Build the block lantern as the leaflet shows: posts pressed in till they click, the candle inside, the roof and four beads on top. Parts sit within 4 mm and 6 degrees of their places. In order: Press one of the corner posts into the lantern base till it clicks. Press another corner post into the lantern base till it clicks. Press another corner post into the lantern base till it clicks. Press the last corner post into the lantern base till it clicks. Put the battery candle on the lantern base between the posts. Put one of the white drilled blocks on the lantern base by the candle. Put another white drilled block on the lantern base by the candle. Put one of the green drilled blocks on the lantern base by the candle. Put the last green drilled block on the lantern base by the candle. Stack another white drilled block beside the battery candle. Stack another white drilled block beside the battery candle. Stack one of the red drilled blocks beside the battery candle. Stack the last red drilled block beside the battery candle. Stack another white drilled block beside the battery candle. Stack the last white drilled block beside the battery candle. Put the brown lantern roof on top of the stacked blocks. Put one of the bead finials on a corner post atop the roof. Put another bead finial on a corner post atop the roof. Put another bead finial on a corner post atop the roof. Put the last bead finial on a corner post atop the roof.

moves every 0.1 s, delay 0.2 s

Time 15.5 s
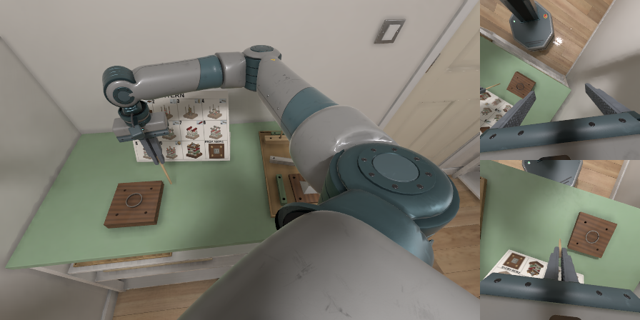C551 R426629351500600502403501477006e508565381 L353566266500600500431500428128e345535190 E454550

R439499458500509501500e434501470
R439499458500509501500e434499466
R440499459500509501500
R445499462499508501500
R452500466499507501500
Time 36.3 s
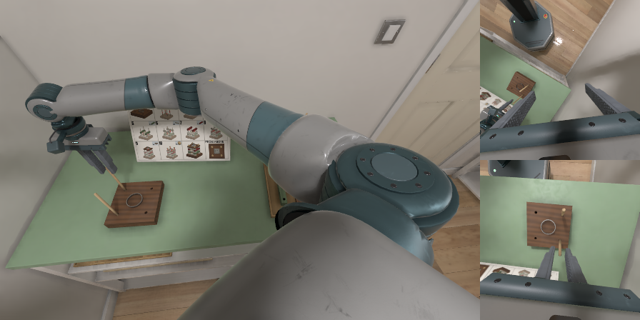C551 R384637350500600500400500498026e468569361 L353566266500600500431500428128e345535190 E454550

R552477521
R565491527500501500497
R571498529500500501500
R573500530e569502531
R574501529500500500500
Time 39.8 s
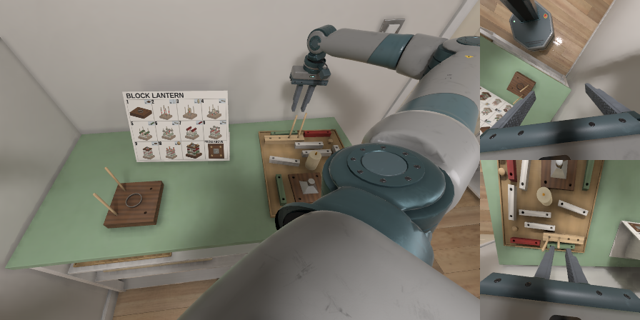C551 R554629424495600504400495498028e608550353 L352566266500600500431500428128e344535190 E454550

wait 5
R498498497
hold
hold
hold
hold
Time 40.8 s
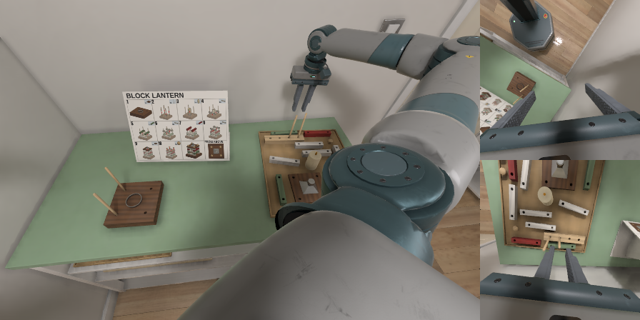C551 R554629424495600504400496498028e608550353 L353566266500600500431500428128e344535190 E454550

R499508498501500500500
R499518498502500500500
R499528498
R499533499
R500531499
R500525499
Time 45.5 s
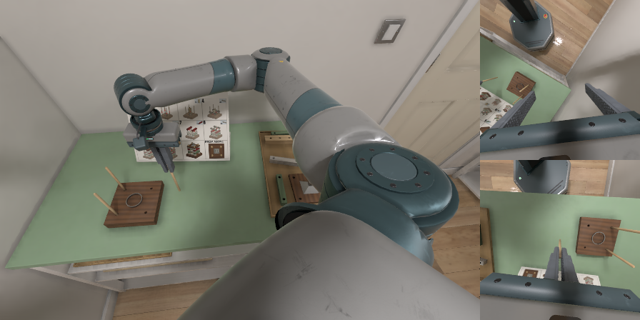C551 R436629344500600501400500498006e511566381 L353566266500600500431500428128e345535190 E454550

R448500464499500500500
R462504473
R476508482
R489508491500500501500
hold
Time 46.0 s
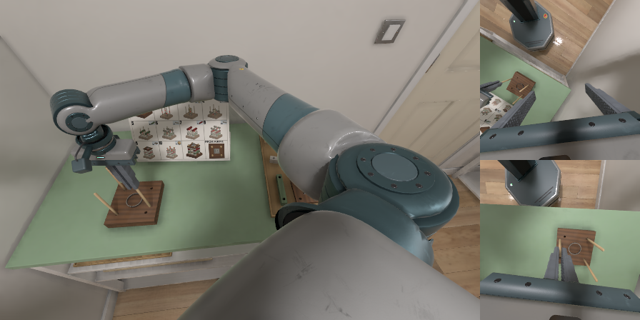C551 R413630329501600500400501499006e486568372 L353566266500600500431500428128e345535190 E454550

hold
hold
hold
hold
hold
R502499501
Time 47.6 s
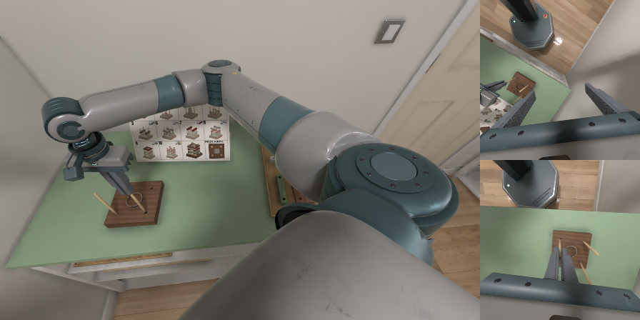C551 R411632327501600500400501499006e483569370 L353566266500600500431500428128e345535190 E454550

R501510502498500501500
R501510500
R501510500
R501512500
R502514500
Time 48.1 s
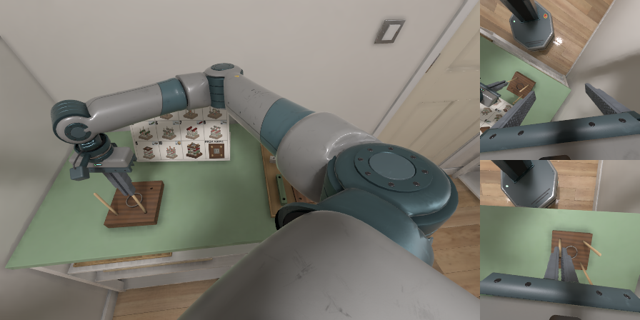C551 R410635328500600498400500499006e485572371 L353566266500600500431500428128e345535190 E454550

R502516500
R502517500
R501513500
hold
hold
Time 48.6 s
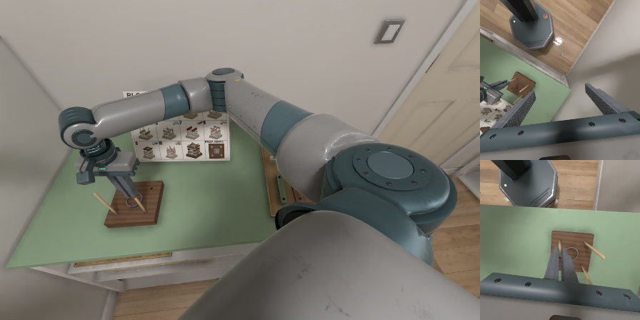C551 R410640328499600498400499498006e485575371 L353566266500600500431500428128e345535190 E454550

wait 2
R502505500
R502502500e501498501
R502499500
R502497500
hold
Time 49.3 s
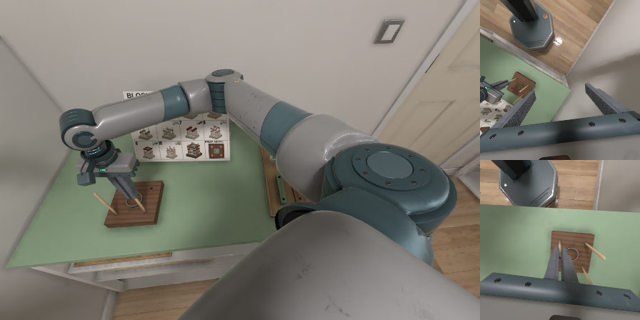C551 R410640328500600498400499498006e485575371 L353566266500600500431500428128e345535191 E454550

hold
hold
hold
R501499499500500500520
hold
hold
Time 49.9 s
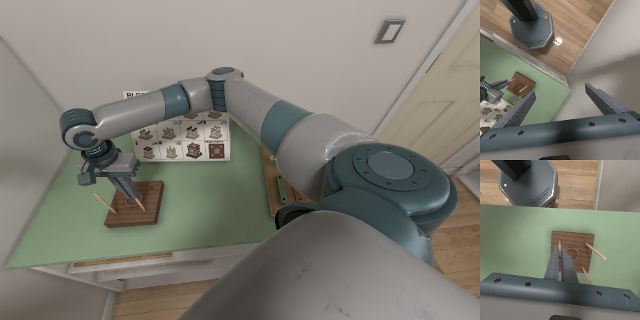C551 R411640328499600498400499499006e485574371 L353566266500600500431500428128e345535190 E454550

hold
R502499500
R502490500
R502478501
R506462503
R513454507500500500505
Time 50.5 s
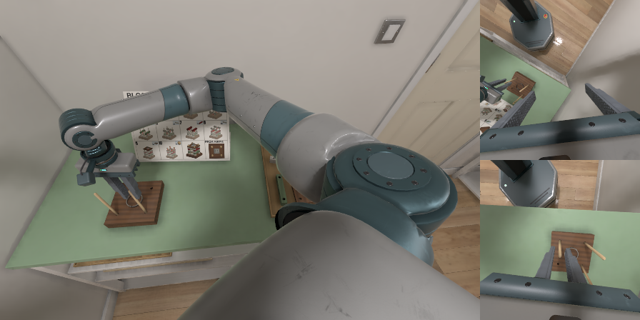C551 R410640328500600497400500499026e485574371 L353566266500600500431500428128e345535190 E454550

R529461517
R546477528500500500496
R559491537e561493524
R565498540
R566500540
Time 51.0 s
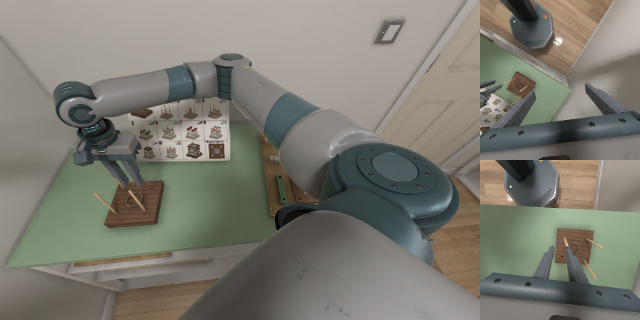C551 R417626332499600498400499499031e492567375 L353566266500600500431500428128e345535190 E454550

R566500540
R566500540
R566500540
R566500540
R566501540
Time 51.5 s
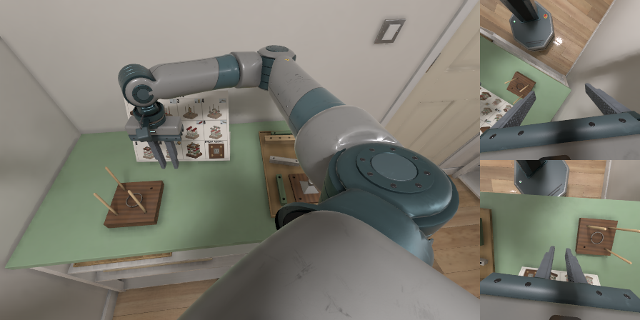C551 R442626348499600497400499498027e521565383 L353565266500600500431500428128e345535190 E454550

R566501539e575491494
R566501539
R566500539
R566500539
R565500540500500500500
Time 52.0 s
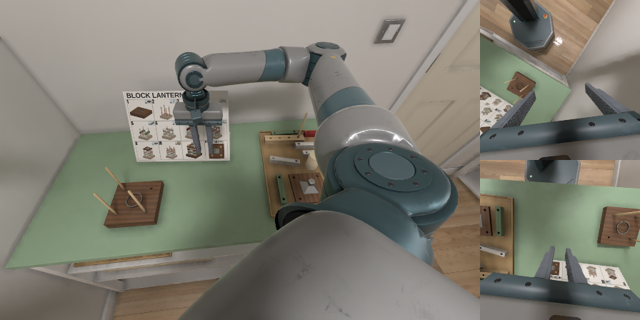C551 R467627364499600497400499498027e551563382 L353566266500600500431500428128e345535190 E454550

R566500540
R565501540
R565500539500500500500
R566501539
R566500539
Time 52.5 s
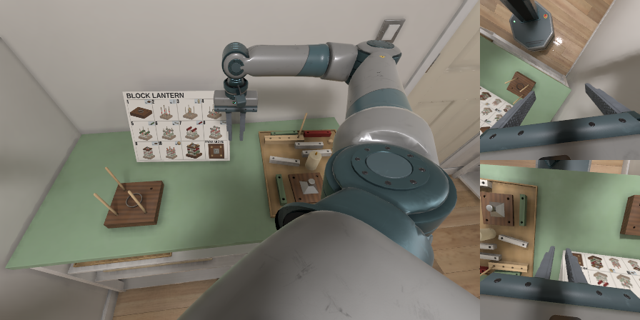C551 R492627380498600497400498498027e578559374 L353566266500600500431500428128e344535190 E454550

R565500540
R566500540
R565500540
R565500539
R565500539
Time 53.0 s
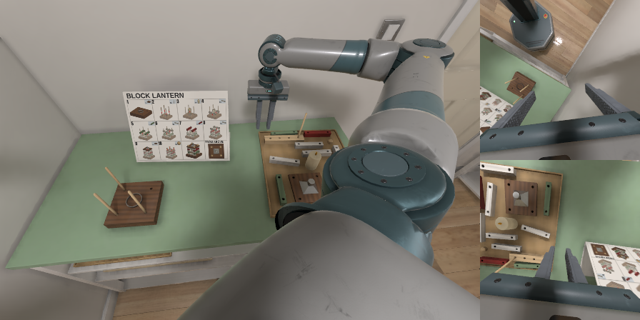C551 R518628397498600496400498498027e596555364 L353566266500600500431500428128e344535190 E454550

R566500539
R566500539
R564500538
R560499536e505500496
R553499532e502502499
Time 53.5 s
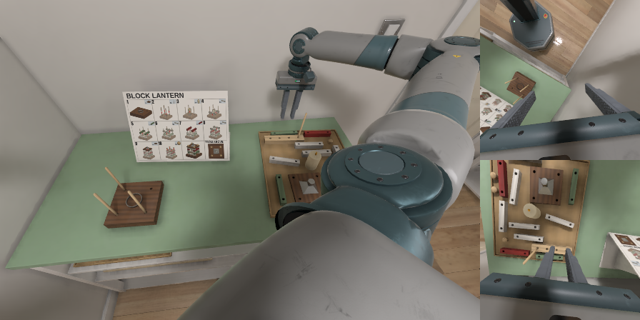C551 R543628413498600496400498498027e605551356 L353566266500600500431500428128e344535190 E454550

R542499524e500503501
R530499516e498502503
R517499509e498501503
Re498501503
R503498501500500500500
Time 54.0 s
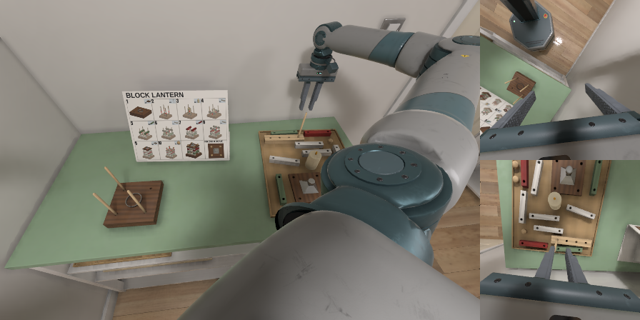C551 R563628425498600496400498498027e607551354 L352565266500600500431500428128e344535190 E454550

hold
hold
hold
hold
hold
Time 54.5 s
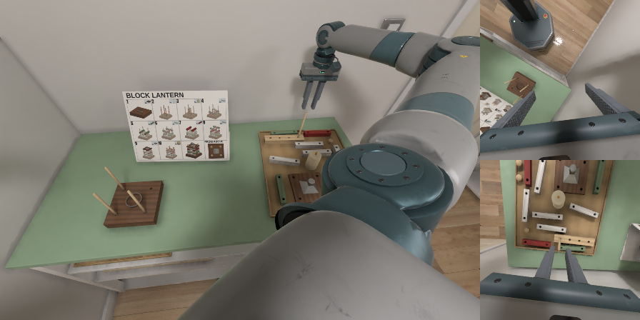C551 R565628427498600496400498498027e607551355 L352565266500600500431500428128e344535190 E454550

hold
R498498497
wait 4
R501508500500500501500
R501517501500500502500
R501528501
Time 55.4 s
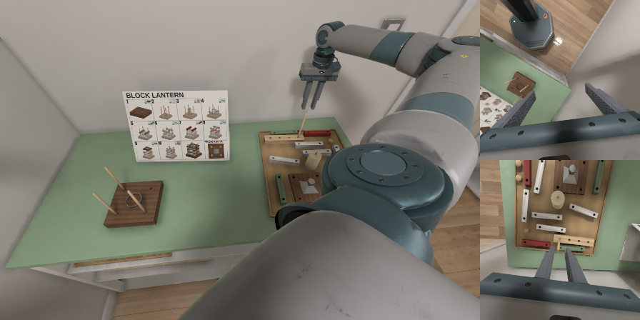C551 R565628426498600496400498498027e607551355 L352565266500600500431500428128e344535190 E454550

R501533500
R501532499
R500525499
R500516498
hold
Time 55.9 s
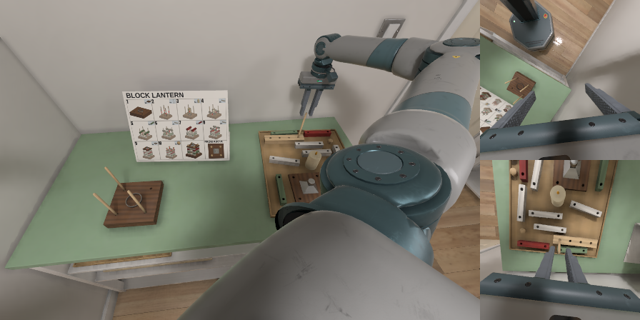C551 R565638427497600496400496498027e606552356 L352565266500600500431500428128e344535190 E454550

hold
R500499499500500500472
hold
hold
hold
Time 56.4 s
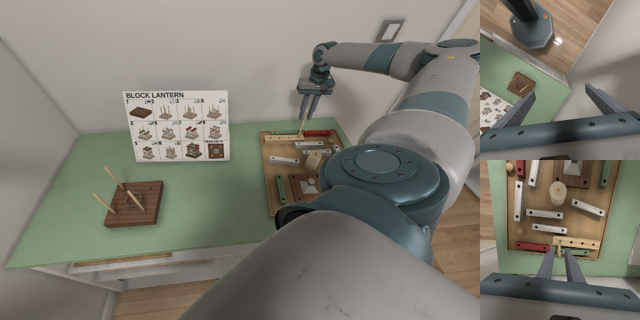C551 R565643427497600496400496498010e605552356 L353565266500600500431500428128e344535190 E454550

hold
hold
R500488498
R499477498
R492463495
R481458490
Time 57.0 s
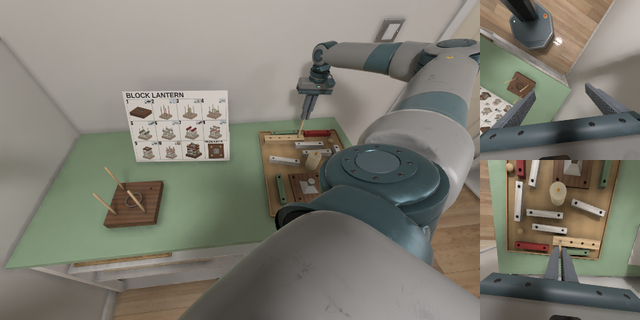C551 R565642427497600495400497498006e605553356 L352565266500600500431500428128e344535190 E454550

R463466482
R448479474
R437491468500500500500
R432496466501500500500
R431498465
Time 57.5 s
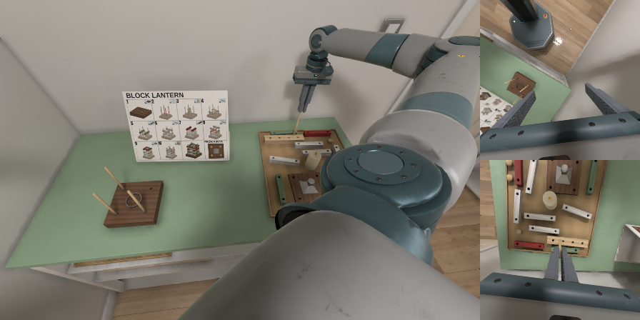C551 R556630423497600496400497498006e606551356 L352565266500600500431500428128e344535190 E454550

R431498465
R431498465500500500500
R431499465e467510526
R430499466e462509528
R430499466500500500500
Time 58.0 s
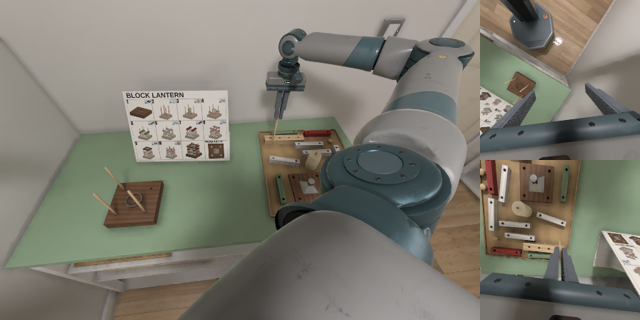C551 R529629410497600497400497498006e599554361 L353565266500600500431500428128e344535190 E454550

R430498466
R431498465
R430498465501500500500
R430499465
R430499465
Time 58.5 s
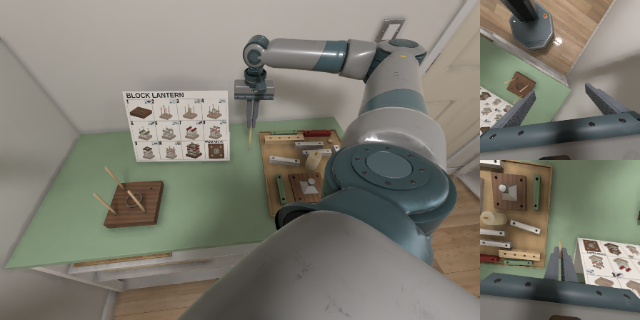C551 R502629397498600497400498499006e584558371 L353565266500600500431500428128e344535190 E454550

R430499465500500500500e434509522
R431498465
R431498466
R431499466501500500500
R430499466
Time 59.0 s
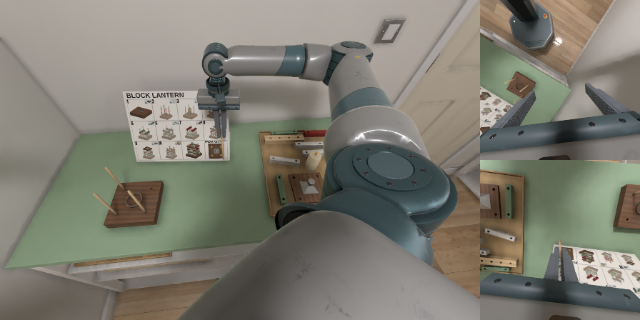C551 R474629383499600498400499499006e560562380 L353565266500600500431500428128e344535190 E454550

R430499465501499500500e421506504
R430499465e421505500
R431498465501500500500e422503496
R432499466501500500500e424503492
R432499466
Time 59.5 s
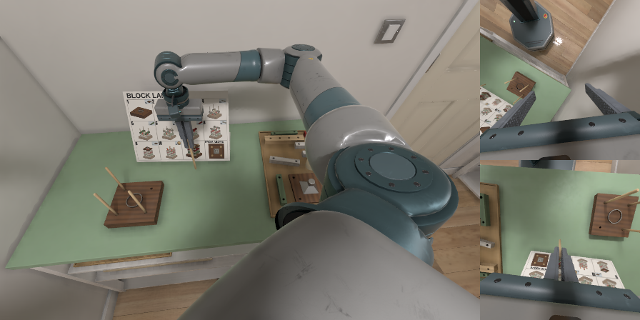C551 R447629370500600499400500498006e531565384 L353566266500600500431500428128e345535190 E454550

R432499466
R436499468
R443499471501500500500
R458503479
R473507486
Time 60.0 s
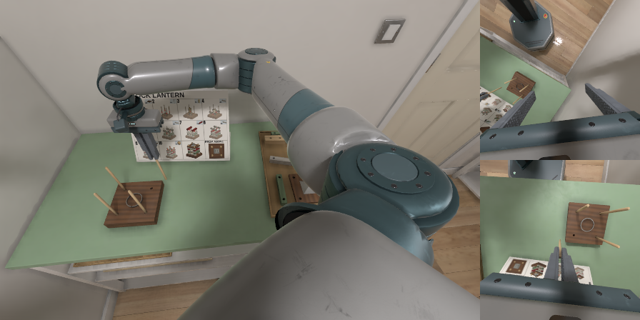C551 R420629357501600499400501498006e502566379 L353566266500600500431500428128e345535190 E454550

R487508493
hold
hold
hold
hold
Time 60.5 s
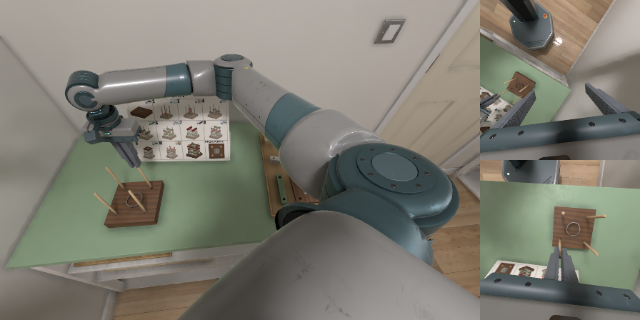C551 R408631351501600500400501498006e490568374 L353566266500600500431500428128e345535190 E454550

hold
hold
R503499500
R503499501
hold
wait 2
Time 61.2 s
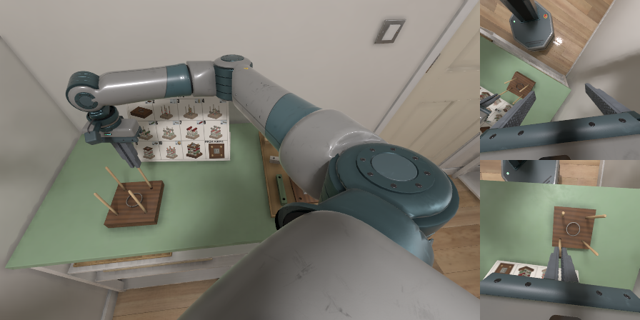C551 R408632351501600500400501498006e490568374 L353566266500600500431500428128e345535190 E454550

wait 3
R501504500500500501500
R501509500499500501500
R501511500
R501511500
R501510499
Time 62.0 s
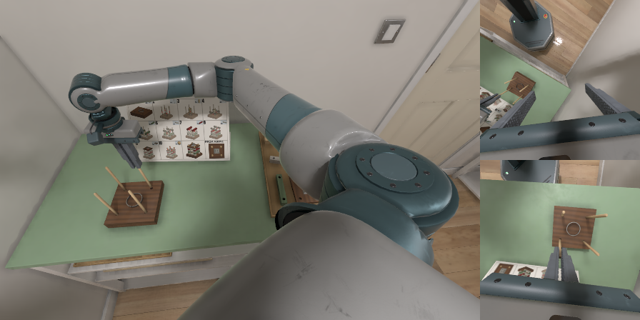C551 R408633352500600500400500498006e491568374 L353566266500600500431500428128e345535190 E454550

R501510499
R501512499e500504499
R502514499
R502516499
R502516499
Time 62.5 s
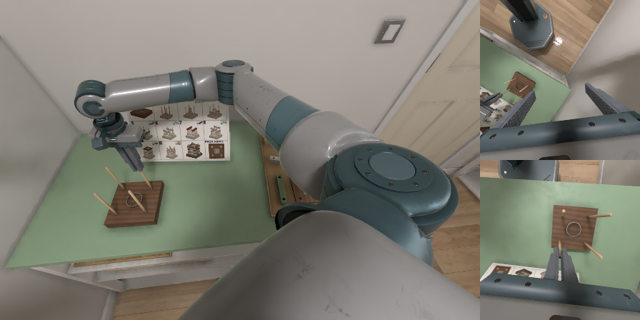C551 R408638352500600500400500498006e491571374 L353566266500600500431500428128e345535190 E454550

R502513499
hold
hold
R502508500
hold
hold
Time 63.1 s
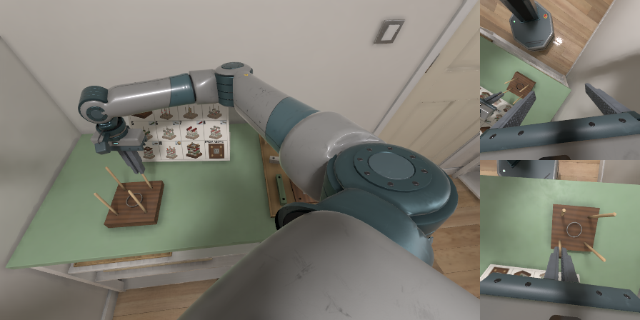C551 R408641352499600500400499498006e490572374 L353566266500600500431500428128e345535191 E454550

R502505499
R502503499
R502500499
R502498499
R502497499
hold
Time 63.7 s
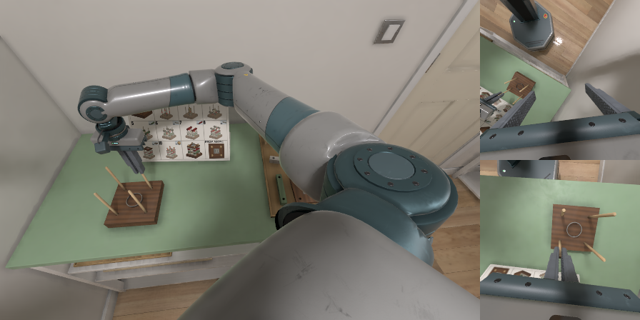C551 R408640352500600500400500498006e491572374 L353566266500600500431500428128e345535190 E454550

hold
R502498499
R501499499500500500520
R501500500
hold
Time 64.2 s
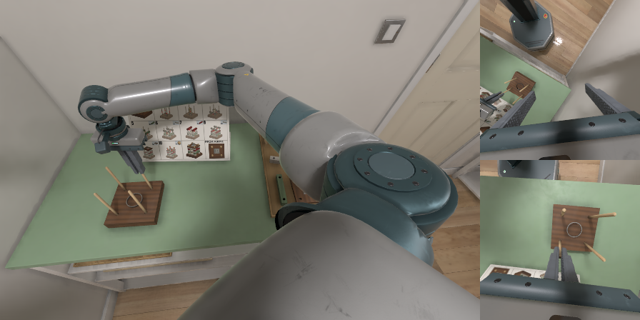C551 R408640351500600500400500498006e491572374 L353565266500600500431500428128e345535190 E454550

hold
R501498500
R501489499
R502477500
R507463501
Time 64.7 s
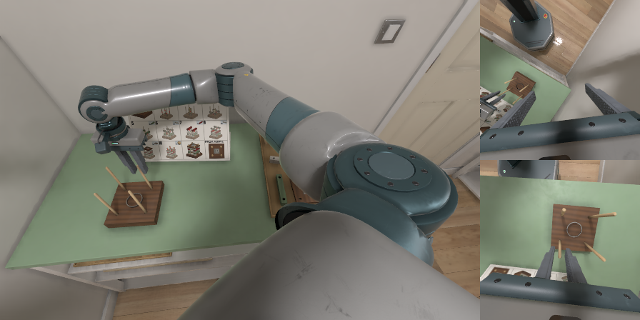C551 R408640352500600500400500498026e491572374 L353566266500600500431500428128e345535190 E454550

R516456503500500500540
R534466506500500500540
R553483510500500500540e545491517
R567499513500500500511e562499519
R573506515e568502517
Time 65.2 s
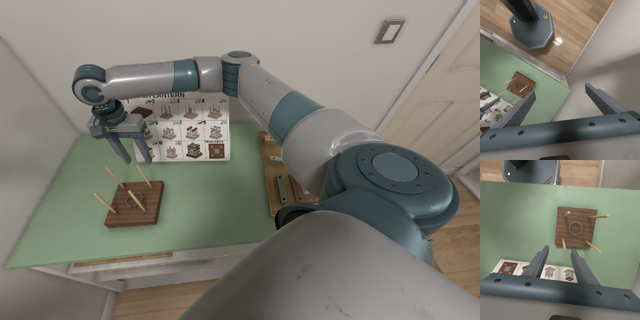C551 R414628353499600500400499498066e495566376 L353566266500600500431500428128e345535190 E454550

R575509515e570504513
R575509514e573502510
R575509514
R575510514
R575510514
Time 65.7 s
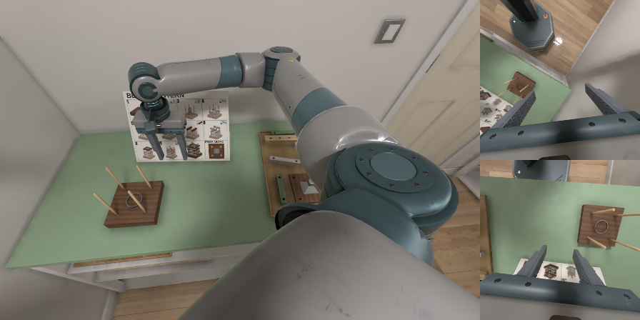C551 R441630359499600500400499498067e521566383 L353566266500600500431500428128e345535190 E454550

R575509514
R575509514
R575509514
R574509514
R575509514
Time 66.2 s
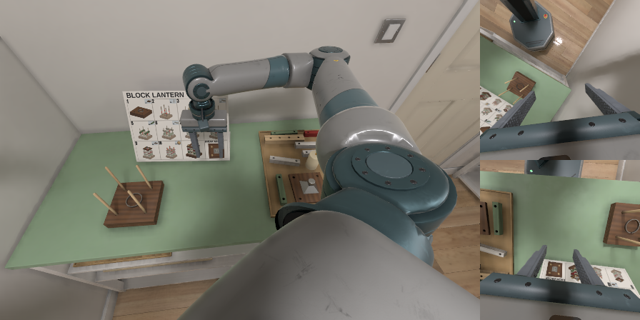C551 R471634365499600500400499498067e552566382 L353565266500600500431500428128e345535190 E454550

R574509514500500499500
R574509513
R574509514
R574509513
R574508514
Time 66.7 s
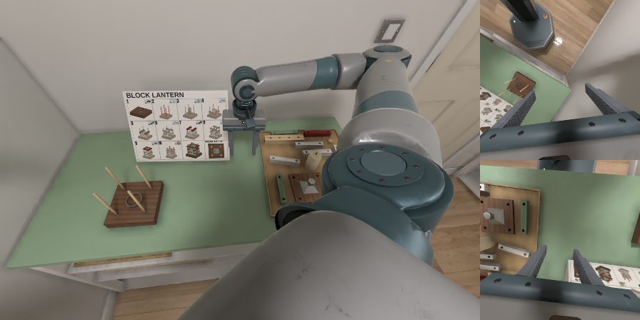C551 R499638371499600500400499498067e582561372 L353565266500600500431500428128e344535190 E454550

R574508514
R574508514
R574509514
R574509514e539479458
R574509514
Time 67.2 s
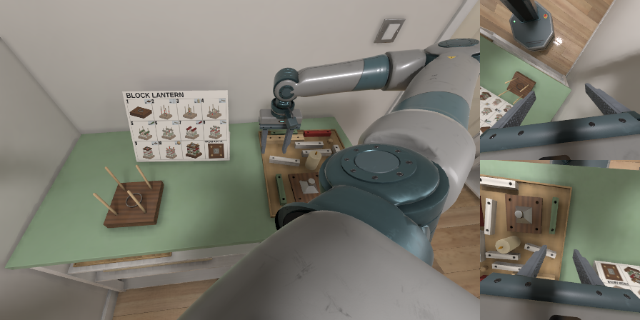C551 R528642377499600499400499498067e605552356 L353565266500600500431500428128e344535190 E454550

R574508514501500499500
R573508513
R569508512
R561506511
R548505508e511492481
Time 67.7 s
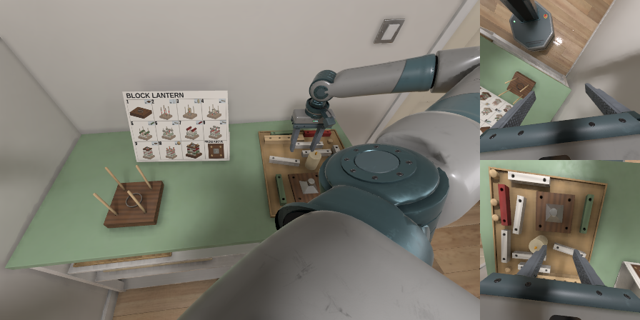C551 R557646383500600500400500498067e619544340 L352565266500600500431500428128e344535190 E454550

R534503506e507497488
R519501503
hold
R504499499
hold
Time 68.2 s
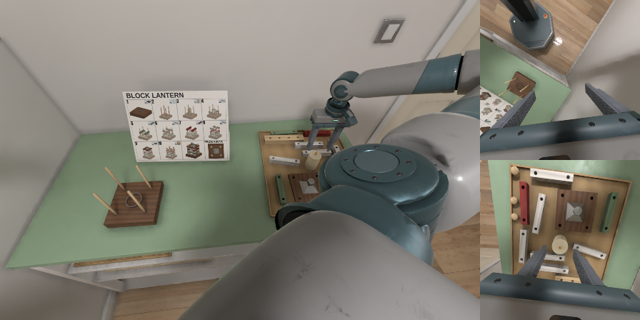C551 R573648387500600500400500498067e624540332 L352565266500600500431500428128e344535190 E454550

hold
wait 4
R498499498
hold
hold
hold
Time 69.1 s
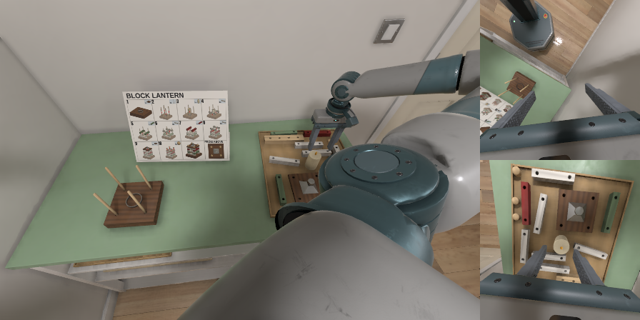C551 R573648387500600500400500498067e624540332 L352566266500600500431500428128e344535190 E454550

hold
R498509499500501500500
R497520499
R497533499
R498538499
R499537499
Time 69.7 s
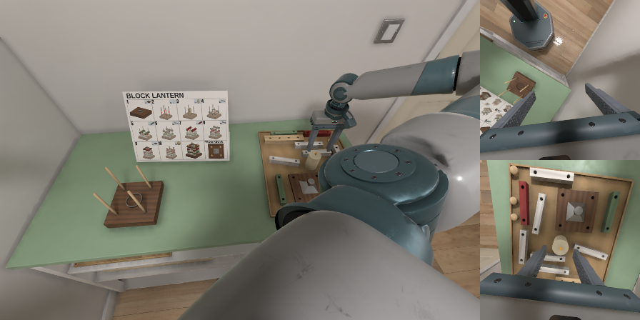C551 R572651387500600500400500498067e623541333 L352566266500600500431500428128e344535191 E454550

R500529499
R500518499
hold
hold
R500500499500500500460
